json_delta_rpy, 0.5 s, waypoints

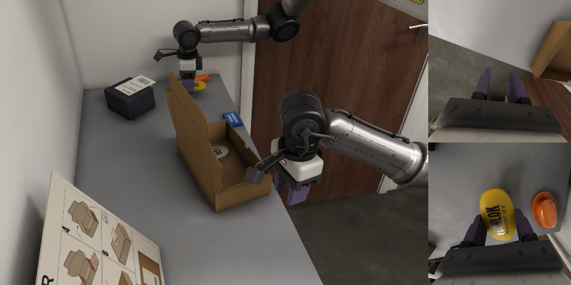R 455 -408 48, 1 0 -100, -31 -95 0, 54. L 435 249 152, 0 1 -100, 9 -100 -1, 34. Base. Camera 743 689 686, -25 -74 -62, -94 33 -1

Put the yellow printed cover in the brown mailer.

{"right": {"position": {"x": 7.5, "y": 85.9, "z": 51.0}, "rotation": {"roll": 0.2, "pitch": 0.0, "yaw": 7.7}, "grip": 0.47}, "left": {"position": {"x": 0.2, "y": 0.2, "z": 0.3}}}
